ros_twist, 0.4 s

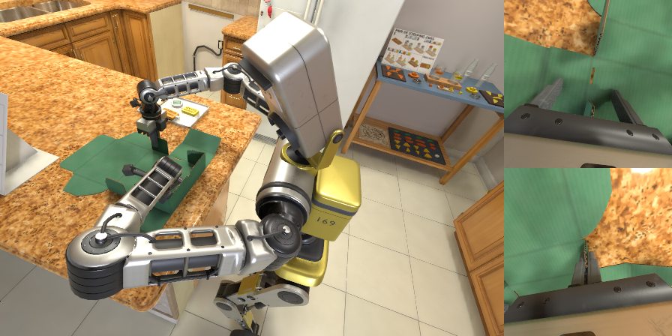R 555 -134 44, 1 0 -100, -6 -100 0, 2. L 447 103 18, 46 -3 -89, -6 -100 0, 90. Base. Camera 77 496 677, 11 -71 -69, -95 -28 13

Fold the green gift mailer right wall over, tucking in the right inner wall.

right_twist: {linear: {x: -0.050, y: 0.000, z: 0.043}, angular: {x: 0.00, y: -0.11, z: -0.01}}
right_gripper: {position: 0.005}
left_twist: {linear: {x: 0.000, y: 0.000, z: 0.000}, angular: {x: 0.00, y: 0.00, z: 0.00}}
left_gripper: {position: 0.090}
cmd_vel: {linear: {x: 0.000, y: 0.000}, angular: {z: 0.000}}
